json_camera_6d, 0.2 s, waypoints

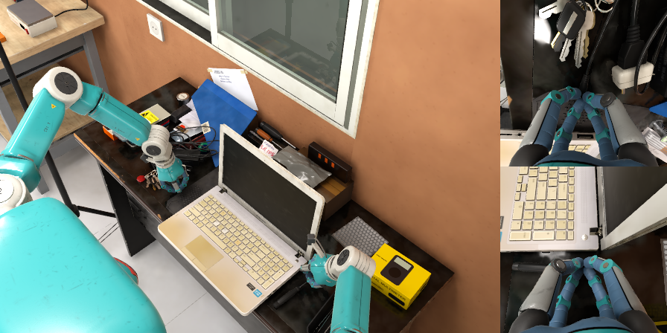R 157 276 1349, -37 25 89, 92 24 32, 4, tips 0 -9 123, 9 0 124, 0 9 123, -9 0 124. L -219 64 1585, 19 63 75, -27 -70 66, 0, tips 0 7 123, 14 0 124, 0 -4 121, -6 0 122. Camera 1213, -2 -68 -73
{"right": {"position": [0.157, 0.276, 1.349], "rotation": [0.133, -0.939, 0.319, 0.918, 0.238, 0.318], "gripper": 0.004, "thumb": [0.000, -0.009, 0.123], "index": [0.009, 0.000, 0.124], "middle": [0.000, 0.009, 0.123], "ring": [-0.009, 0.000, 0.124]}, "left": {"position": [-0.219, 0.064, 1.585], "rotation": [-0.943, 0.330, -0.035, -0.270, -0.701, 0.660], "gripper": 0.000, "thumb": [0.000, 0.007, 0.123], "index": [0.014, 0.000, 0.124], "middle": [0.000, -0.004, 0.121], "ring": [-0.006, 0.000, 0.122]}}

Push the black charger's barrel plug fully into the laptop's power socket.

{"right": {"position": [0.156, 0.276, 1.350], "rotation": [0.133, -0.938, 0.319, 0.917, 0.239, 0.318], "gripper": 0.003, "thumb": [0.000, -0.008, 0.123], "index": [0.008, 0.000, 0.123], "middle": [0.000, 0.008, 0.123], "ring": [-0.008, 0.000, 0.123]}, "left": {"position": [-0.216, 0.067, 1.584], "rotation": [-0.940, 0.340, -0.040, -0.281, -0.700, 0.656], "gripper": 0.000, "thumb": [0.000, -0.009, 0.112], "index": [-0.012, 0.000, 0.108], "middle": [0.000, 0.015, 0.107], "ring": [0.015, 0.000, 0.107]}}
